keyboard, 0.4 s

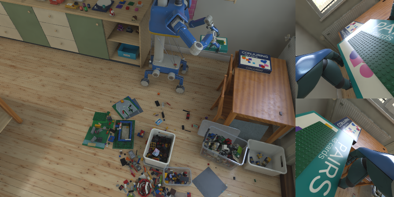R 725 1429 1722, -13 98 16, 93 18 -33, 59, tips 9 11 124, 20 85 125, 4 84 125. L 770 1428 1949, -2 99 -11, -99 0 15, 59, tips 13 -11 124, 18 -86 125, 4 -84 125. Base. Camera 2138, 1 80 60, 100 -1 0

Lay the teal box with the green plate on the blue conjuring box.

L> x1 B 64 2 -0.6
